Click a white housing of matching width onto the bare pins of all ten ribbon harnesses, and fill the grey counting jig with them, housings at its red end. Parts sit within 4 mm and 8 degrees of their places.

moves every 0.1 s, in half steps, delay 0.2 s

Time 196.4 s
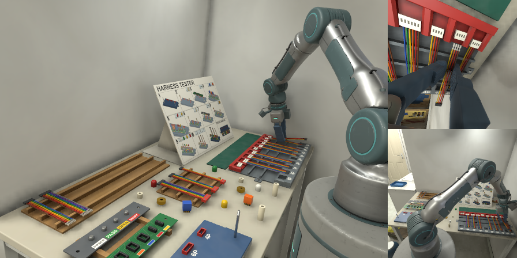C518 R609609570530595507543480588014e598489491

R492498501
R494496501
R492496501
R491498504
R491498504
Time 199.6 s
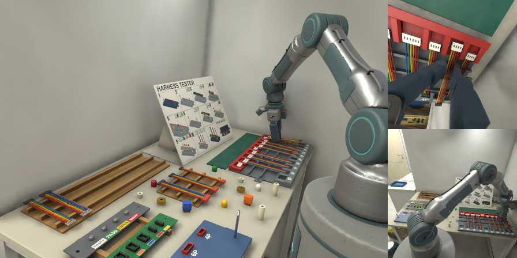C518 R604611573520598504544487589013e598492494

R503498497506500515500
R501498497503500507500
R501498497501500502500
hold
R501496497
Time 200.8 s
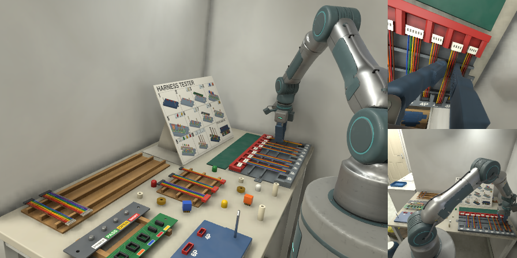C518 R606611572509599510546487588014e604487491

R488466483501492502500
R460462459501478502500
R432470435500464500520
R412478421498456501500
R409484415498452501500
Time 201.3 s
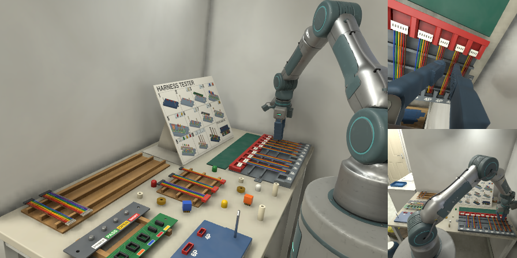C518 R601606568508599510539487591017e602482487

R409488413498452502500
R408492412498452502500
R408492412498452502500
R406494411498452502500
R406494414498452502500
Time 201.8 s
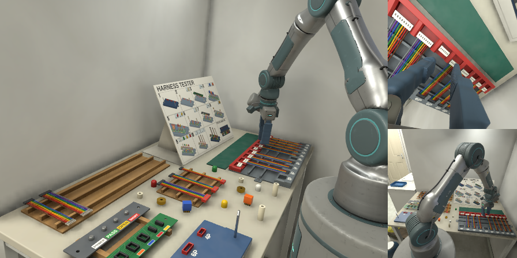C518 R577603546503599512498488599037e591470474

R405494414496452501500
R407494412496452500500
R407494412497452501500
R405496412498452503500
R405496413498452503500
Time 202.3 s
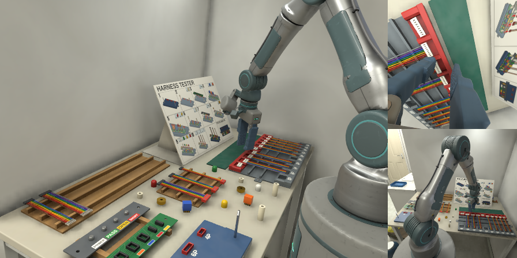C518 R552602524498599511455489588037e581465462

R405496414497452500500
R406498412497452500500
R405498412497450500500
R406498412496450501500
R406498413497452502500
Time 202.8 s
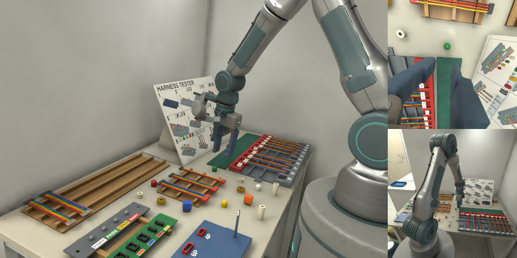C518 R526601501494599509421490560037e570463451

R405498413498452501500
R405498412498452501500
R404498412498452500500
R404498415498452500500
R404500414496452500500
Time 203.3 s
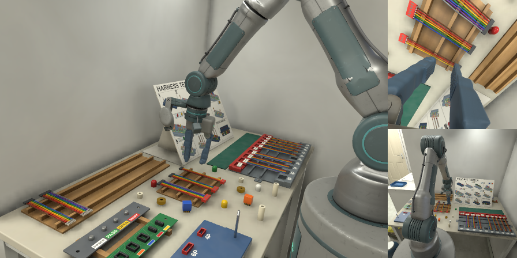C518 R501601478493600504402492519037e558465441

R404500414496452500500
R405500415498452500500
R405500415498452500500
R407502414498452499500
R405502415497452501500
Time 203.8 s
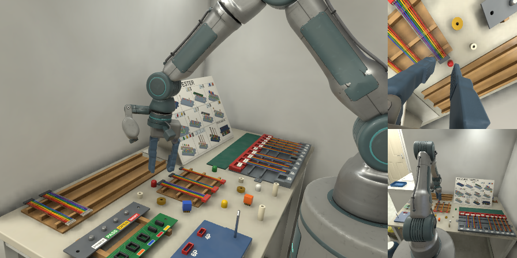C518 R475602455493600500403494475037e544471431

R406502415499452502500
R408504417500452500500
R408504416500452500500
R409508419499454501500
R418510424499458501500
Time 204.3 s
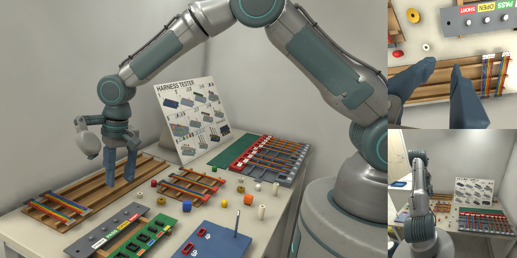C518 R450603433496600497424495435037e530484421

R437516443500466500500
R458520463498478501500
R481512483498490501500
R495502496
hold
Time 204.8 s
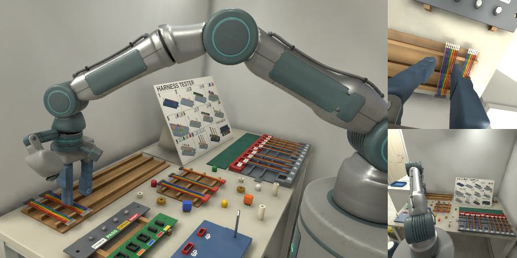C518 R430607415498600496450496413037e518502412

hold
hold
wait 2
R504496503
R503496505
R503496505
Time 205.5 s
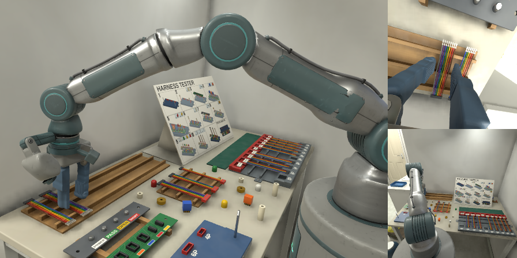C518 R429608414498600496451495413037e517503412

R504498503
hold
hold
R504508500
R504518500
R504522498
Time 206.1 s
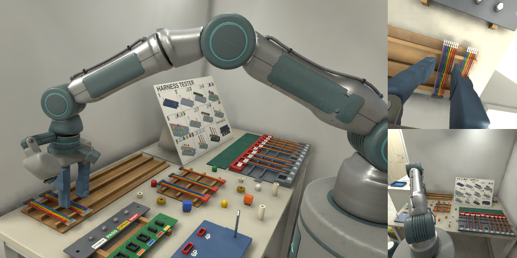C518 R429608415498600496451495413037e517503412

R502518499
R503512501
R503504501498500501485
R503498501
hold
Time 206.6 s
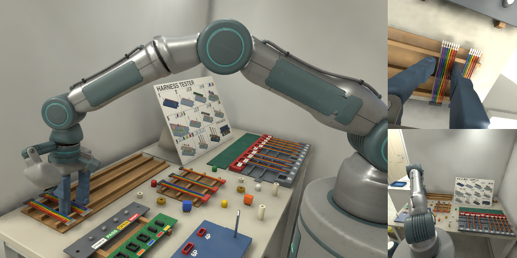C518 R430613415498600496451495413037e516505412

hold
R503494501
R503476501
R509456504501502502490
R535442520501520502500
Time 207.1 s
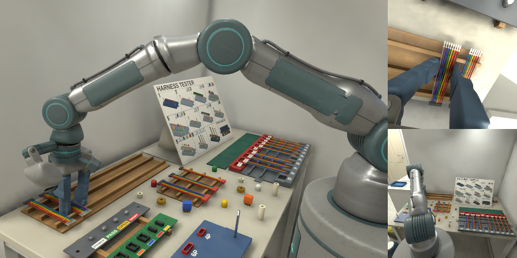C518 R430613415498600495451494413029e516505412

R565440538504542503500
R590452553504558502500
R604470560505568504500
R611484566506572503500
R613488567506572502500
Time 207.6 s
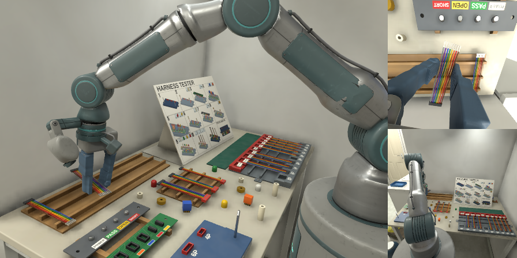C518 R444600423494600499425494434029e527487415

R614490567506572501500
R615490566506574501500
R614492566507574498500
R614494567507574497500
R614496569508574496500
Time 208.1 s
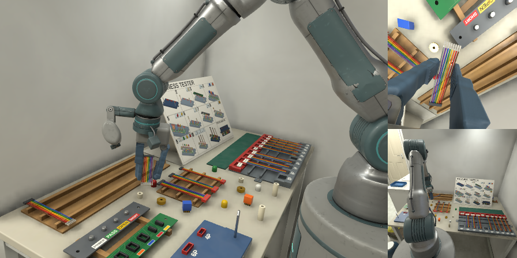C518 R475598441493599508400493496029e545469420

R614498567508574497500
R615498568507574496500
R615498568507574495500
R614498568506574494500
R613500568505576493500
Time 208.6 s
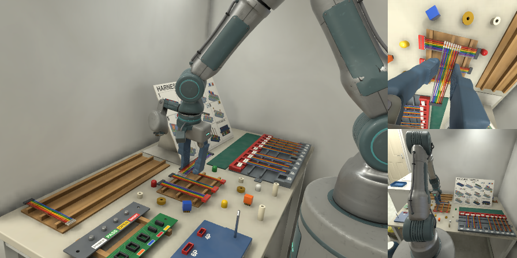C518 R505597458503599514420494560029e558460426

R613500569505574491500
R613502568504574491500
R612502567502574492500
R613504565501572492500
R612506565502572490500
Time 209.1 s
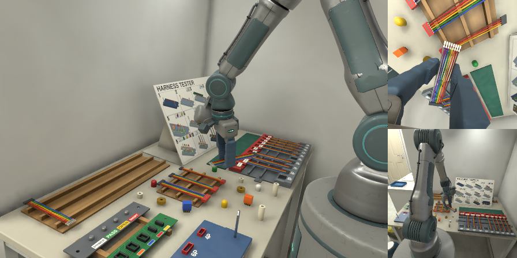C518 R535598476517598509477495597029e568457436

R609510565500572490500
R598520560499564492500
R583530549501552494500
R548538528501532496500
R516540510
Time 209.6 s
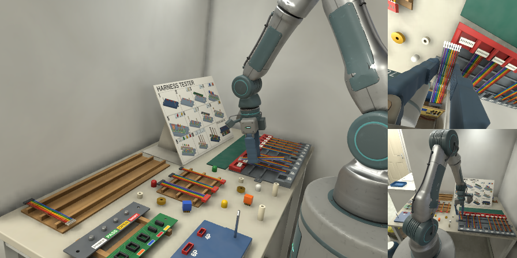C518 R563602492524597494539496592029e577460451

R501526502
hold
R501498497
hold
hold
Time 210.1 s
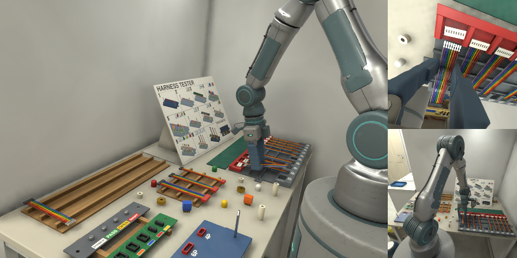C518 R567609494525596492547495588029e576464459

hold
hold
R501498497
R498500496
hold
R500498496
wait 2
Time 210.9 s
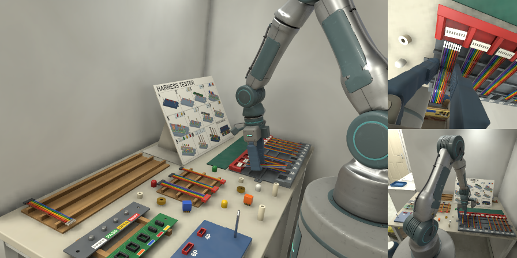C518 R567609494525596492547495588029e576465459

R496500502498498496500
R491502505495498494500
R489502505495498496500
R491498505
R494498501
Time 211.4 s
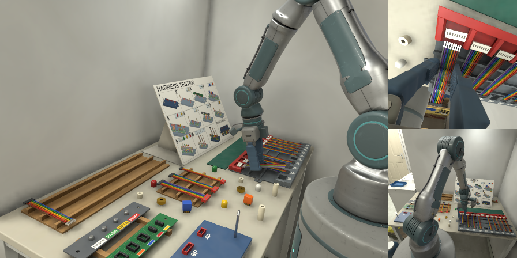C518 R566610494527596490546496589029e574466460

R492498502
R491498504
R491498504
R492498502
R494498501501500502500
